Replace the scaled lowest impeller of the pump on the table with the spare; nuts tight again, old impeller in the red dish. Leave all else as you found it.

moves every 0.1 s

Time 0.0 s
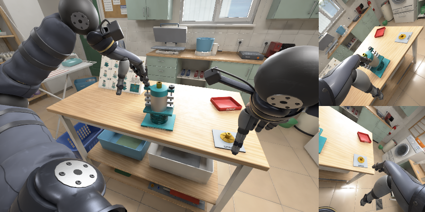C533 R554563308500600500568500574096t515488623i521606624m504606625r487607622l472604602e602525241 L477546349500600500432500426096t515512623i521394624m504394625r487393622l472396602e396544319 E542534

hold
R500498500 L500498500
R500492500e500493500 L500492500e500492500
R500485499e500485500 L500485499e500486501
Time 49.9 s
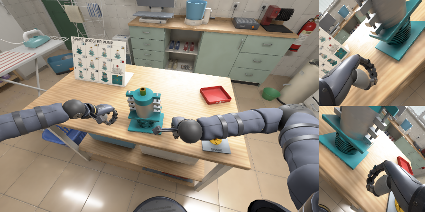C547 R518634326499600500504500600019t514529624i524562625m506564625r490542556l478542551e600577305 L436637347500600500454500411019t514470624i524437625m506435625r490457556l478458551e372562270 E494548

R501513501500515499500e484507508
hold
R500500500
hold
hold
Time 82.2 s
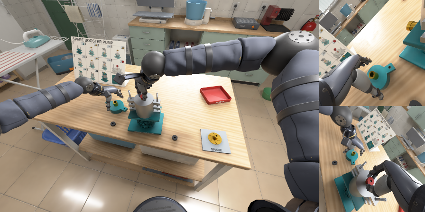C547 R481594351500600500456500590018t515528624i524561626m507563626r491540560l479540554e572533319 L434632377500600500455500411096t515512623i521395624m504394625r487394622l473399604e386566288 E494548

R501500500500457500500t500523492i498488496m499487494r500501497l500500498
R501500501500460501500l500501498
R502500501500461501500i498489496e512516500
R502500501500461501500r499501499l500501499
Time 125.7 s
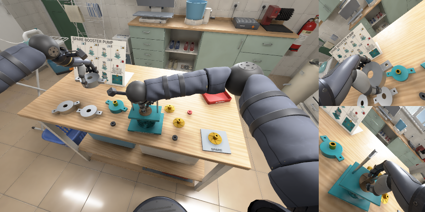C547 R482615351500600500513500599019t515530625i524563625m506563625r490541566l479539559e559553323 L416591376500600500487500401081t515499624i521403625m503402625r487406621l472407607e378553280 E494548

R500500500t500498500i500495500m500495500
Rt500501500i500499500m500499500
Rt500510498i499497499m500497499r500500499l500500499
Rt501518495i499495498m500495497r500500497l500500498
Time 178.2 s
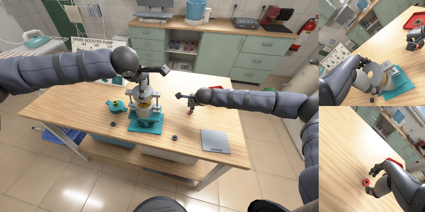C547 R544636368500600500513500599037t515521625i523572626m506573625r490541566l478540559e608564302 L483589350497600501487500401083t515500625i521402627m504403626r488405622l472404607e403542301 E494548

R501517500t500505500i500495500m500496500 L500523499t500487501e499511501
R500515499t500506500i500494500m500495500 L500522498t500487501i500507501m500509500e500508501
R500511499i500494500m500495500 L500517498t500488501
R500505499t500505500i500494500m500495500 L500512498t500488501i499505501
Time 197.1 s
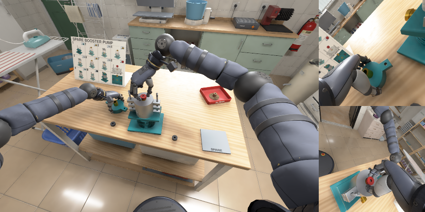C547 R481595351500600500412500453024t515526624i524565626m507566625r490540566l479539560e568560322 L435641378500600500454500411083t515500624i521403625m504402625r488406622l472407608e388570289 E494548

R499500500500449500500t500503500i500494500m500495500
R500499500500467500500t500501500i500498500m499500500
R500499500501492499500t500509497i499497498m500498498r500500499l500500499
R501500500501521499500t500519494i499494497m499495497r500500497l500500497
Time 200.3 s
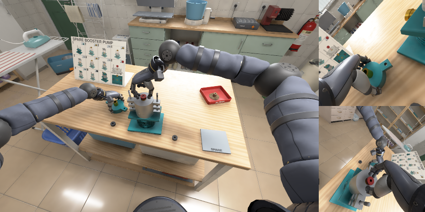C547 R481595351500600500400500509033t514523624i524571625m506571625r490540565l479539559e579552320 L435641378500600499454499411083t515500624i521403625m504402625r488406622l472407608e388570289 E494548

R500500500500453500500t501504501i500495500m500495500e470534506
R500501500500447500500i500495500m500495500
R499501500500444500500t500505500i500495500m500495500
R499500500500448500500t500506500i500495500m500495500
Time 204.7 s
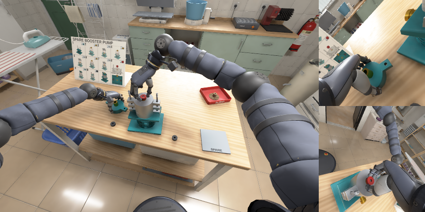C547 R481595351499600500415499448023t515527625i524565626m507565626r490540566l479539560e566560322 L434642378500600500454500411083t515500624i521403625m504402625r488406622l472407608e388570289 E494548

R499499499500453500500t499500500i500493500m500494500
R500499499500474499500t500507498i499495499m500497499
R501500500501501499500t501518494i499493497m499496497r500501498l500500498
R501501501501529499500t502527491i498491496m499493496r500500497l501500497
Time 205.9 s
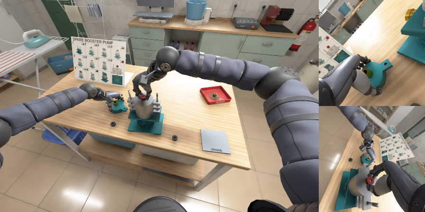C547 R481595351499600500421500561018t513529624i524563626m506563625r490540558l479540553e580555319 L435642378500600500454500411083t515500624i521403625m504402625r488406622l472407608e389570289 E494548

R499500499500546500500
R499500499500550499500t506523492i497487495r500501499l500501499
R499500500500553499500e462489508
R499499500500554499500
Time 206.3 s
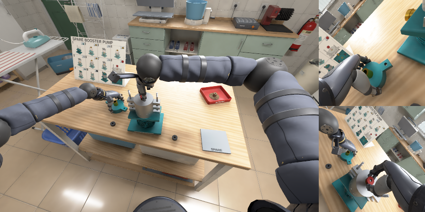C547 R481595351498600499484500599018t514529624i523563626m506562625r490541557l478541552e570549322 L435641378500600500454500411083t515500624i521403625m504402625r488406622l472407608e388570289 E494548

R499499499500555498500r499501499l500501499e450492505
R499499499500553498500t504519494i499489496m500492497e448481501
R499499499500535498500t501507498i500496499m500497499r500500499e465480499
R499499500501511499500t500499500i500501500m500501500r501499501l500499501e488484498
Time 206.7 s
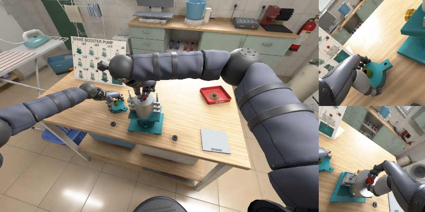C547 R482596351499600500544501590020t514529624i524564626m506564625r490542556l478542551e552544323 L435642378500600500454500411083t515500624i521403625m504402625r488406622l472407608e389571289 E494548

R500499500500482499500t500498500i499502500m500501500
R500499500500458499500t501497500i499503500m500503500
R500499500500447500500t500496500i500503500m500504500e547500497
R501500500500445500500t501495500i500505500m500506500r499500503l500500502
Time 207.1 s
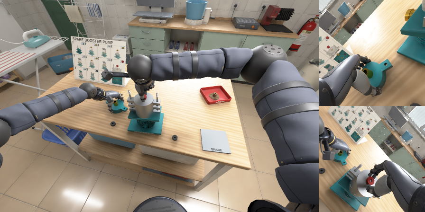C547 R481595351500600500484500599027t514525624i523568626m506567625r491541557l478541552e564542322 L435641378500600500454500411083t514500624i521403625m504402625r488406622l472407608e388570289 E494548

R501500500500447500500r499500504l500500503
R501500500500450500500t501498500i500502500r499499503l501499503e534508493
R501500500500454501500r500500502l500499502
R500500501500457501500r500500502l501498503
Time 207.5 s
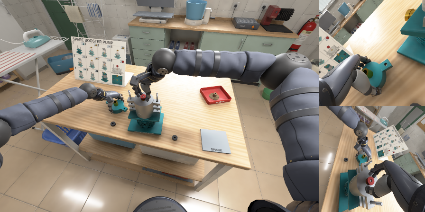C547 R481595350500600500422500563033t515523624i524571626m506571625r490541561l478540555e579545319 L435641378500600500454500411083t514500624i521403625m504402625r488406622l472407608e388570289 E494548

R500501501500459501500m500499500r500500502 Lt501482500m499505500
R501500501500459500500r500500502l501499503
R501500501500459500500r500500502
R499500501500457500500t500505500i500494500m500495500r500500503l500500502e480531505
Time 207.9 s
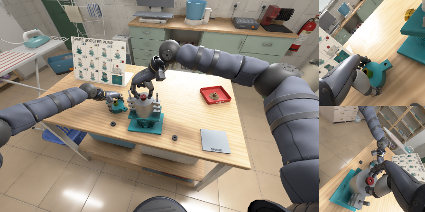C547 R481595351500600500400500506033t515523624i524571626m506570625r490541564l479539559e579552320 L435641378500600500454500411083t514500624i521403625m503402625r488406622l472407608e388570289 E494548

R499501500500452500500e466534507
R500502500500447500500i500493500m500495500
R500500500500444500500t500501500i500493500m500495500
R500499500500451500500t500499500i500493500m500495500
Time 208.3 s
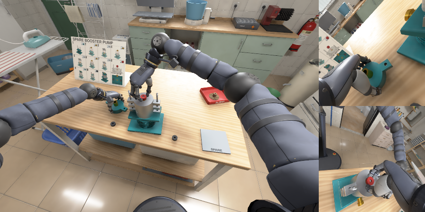C547 R481595351499600499425499434023t515526624i524563626m506564626r490540566l478539560e561561323 L435642378500600500454500411083t515500624i521403625m503402625r488406622l472407608e388570289 E494548

R500499499500472499500t500501500i500497499m500499500
R501500500501498499500t500511498i499495498m500497498r500500499l500501499
R502500501501526499500t501521494i499493497m500493496r500500497l501500497e529500499
R501500501500546499500t501525492i498490496m500491495
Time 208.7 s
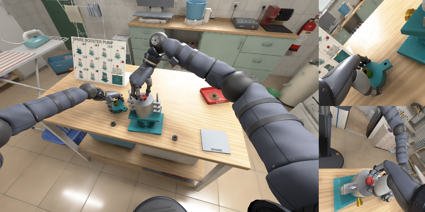C547 R481595351500600500418500443019t515528624i524562626m506563625r490540564l479539558e559560323 L435642378500600500454500411083t515500624i521403625m503402625r488406622l472407608e389570289 E494548

R501500500500553500500t502522493i498489496m500490496r500500497l501501497
R500500500500553500500t503522493i498487496m500488495r500500497l501501497
R500500500500550501500i498488496e534488493
R500500500501547501500r500500497l500500498
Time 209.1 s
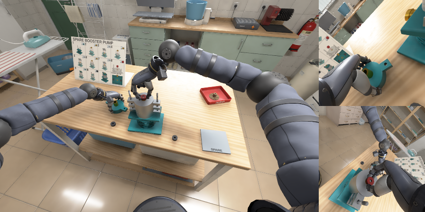C547 R481596351500600500401500516018t514529624i525561625m507563625r490540561l479540555e577559320 L435642378500600500454500411083t515500624i521403625m503402625r488406622l472407608e389570289 E494548

R501500499501545500500t504522493l500500498e512487497
R501500499500544500500t505522493r500501497l500500498
R500500500500545500500
R500500499500547500500r500501498l500501498
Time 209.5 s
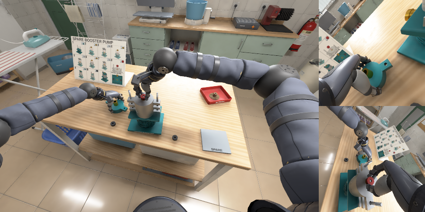C547 R481595351500600500426500568018t514529624i525561625m507563625r490541558l479540553e579553320 L435641378500600500454500411083t515500624i521403625m503402625r488406622l472407608e388570289 E494548

R500500499500550500500
R500500499500553499500
R500500499500555499500r499501499l500501499
R499500499500555499500e450490505
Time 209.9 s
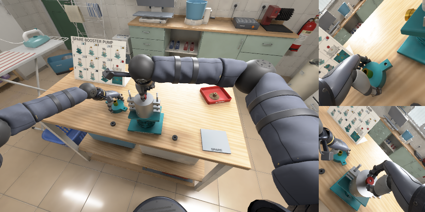C547 R481595351498600499505501600018t515529624i525561625m507563625r490542557l478541551e565551323 L435641378500600500454500411083t515500624i521403625m503402625r488406622l472407608e388570289 E494548

R499500498500553499500t504518494i498490497m499490496r500501499e450476501
R500499499501535498500t501507498i499496499m500496499r501500500e466476499
R499499499501510498500t500499500i500501500m500501500r501499501l500499501e487481498
R500500499500483499500t500498500i500502500m500502500r500499501e512483498
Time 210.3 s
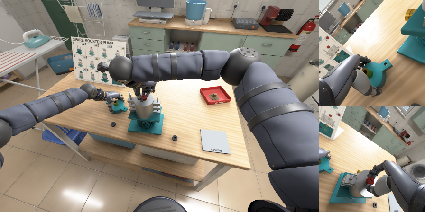C547 R481596351500600501540500592021t514528624i525563626m507565625r491542557l478541551e552543323 L435642378500600500454500411083t515500624i521403625m503402625r488406622l472407608e389570289 E494548

R500500499499462500500t501497500i500503500m500503500
R501499500499452500500t500496500i500504500m500503500
R501499500500450500500t500495500i499508499m500505500r500500503l500500502
R501500500500449500500t500497500i499506499r500499504l501499505
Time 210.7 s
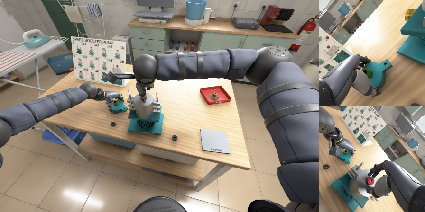C547 R481595351500600499471501596031t515523624i525569625m507570625r490541559l478541553e567542322 L435642378500600500454500411083t515500624i521403625m503402625r488406622l472407608e388570289 E494548

R500500500500449501500i499504500
R500500500500452501500r500499506l500500502
R500499501501456501500l500500502 Li499510501m501505500
R501500501500458501500i500499500r500501503
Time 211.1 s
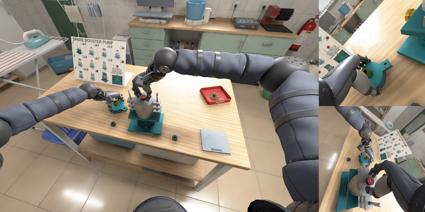C547 R481595351500600500416500554034t515522624i524571626m507571625r490540565l478540557e579548319 L435642378500600500454500411083t515500624i520403625m504402625r488406622l472407608e388570289 E494548

R500500501500458501500r500500502
R500500501500458500500t500504500i500494500m500495500l501499502
R500500500500456500500e482525505
R500500500500454500500t500504500i500494500m500495500
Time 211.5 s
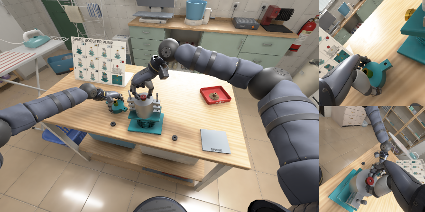C547 R481595351500600500400500493026t515526624i524566626m507567625r491540566l479539559e577556320 L435642378500600500454500411083t515500624i520403625m504402625r488406622l472407608e389570289 E494548

R500501500500452500500t500503500i500494500m500495500l500500501
R500500500500452500500t500503500i500494500m500495500
R500500499500468501500t500503501i500499500m499500500
Rt500506499i499496499m500497499r499501499
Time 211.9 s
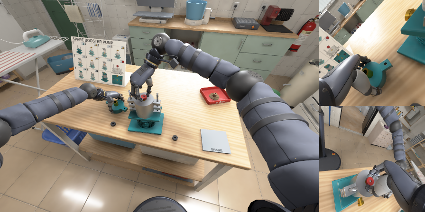C547 R482595351499600500419499441022t516526625i524563626m506564626r491540566l479539560e563560323 L435642378500600500454500411083t515500624i521403625m504402625r488406622l472407608e389570289 E494548

Rt500516495i498493497m500495497r500500497l500500498
Rt501523492i498489496m500490496l501500497
R499500500500502499500t501524491i498488495m499488494r500500497
R499500500500519499500t502528489i498485495m499486494r500500497l501501497
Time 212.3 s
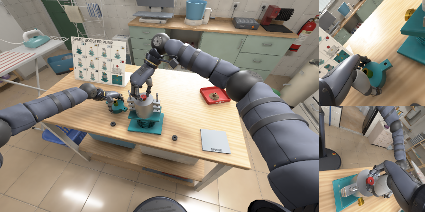C547 R481596351500600500416500445018t516529624i524561625m506563624r490540563l479539557e562560323 L435642378500600500454500411083t515500624i521403625m504402625r488406622l472407608e389570289 E494548

R500500500501538500500t502529488r500500497e537496495
R500499500501547500500r500500497l500500498
R500499501500547500500m499486494r500500497l500500498
R500499501500545501500 Lt499482500
